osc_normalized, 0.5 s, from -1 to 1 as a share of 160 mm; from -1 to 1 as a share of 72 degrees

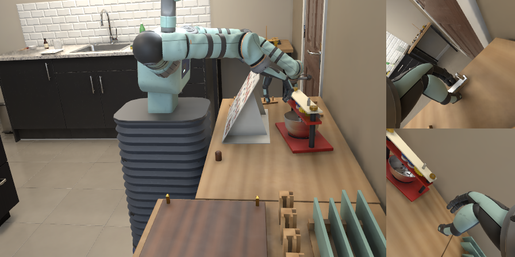R 450 -369 253, 0 0 -100, 98 20 0, 39, tips 12 13 104, 20 65 105, 5 66 105. L 577 440 13, -1 0 -100, 4 -100 0, 25, tips 13 -21 105, 20 -57 105, 5 -59 105. Base. Camera 391 -1502 605, -17 91 -36, 98 16 -7

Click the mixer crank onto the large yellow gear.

[0.000, 0.000, 0.000, 0.000, 0.000, 0.000, 0.02, 0.000, 0.000, 0.000, 0.000, 0.000, 0.000, 0.000, 0.000, 0.000, 0.000, 0.000, 0.000, 0.000, 0.000, 0.000, 0.74, 0.001, -0.033, 0.000, 0.000, 0.043, 0.000, 0.000, 0.047, 0.005, 0.000, 0.000, 0.000]
